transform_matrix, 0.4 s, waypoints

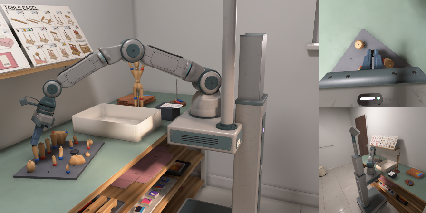R 592 556 110, 22 37 -90, 87 -50 0, 5. Base. Camera -362 1367 564, 42 -86 -27, -90 -43 -3
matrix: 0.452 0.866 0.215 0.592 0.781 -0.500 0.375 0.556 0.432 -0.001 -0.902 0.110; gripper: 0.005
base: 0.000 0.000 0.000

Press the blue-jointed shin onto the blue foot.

matrix: 0.444 0.871 0.208 0.530 0.784 -0.490 0.380 0.428 0.433 -0.006 -0.901 0.187; gripper: 0.000
